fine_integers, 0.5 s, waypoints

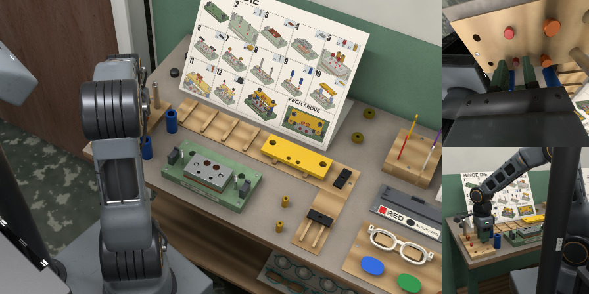R 312 282 51, -1 0 -100, 98 22 0, 27. Base. Camera -248 -487 1152, 47 41 -78, 67 -74 1
31168,28181,5080,-19557,-24502,5,2695,0,0,0

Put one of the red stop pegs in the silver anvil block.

31277,28121,3337,-19545,-24512,-32,2695,21,0,-5
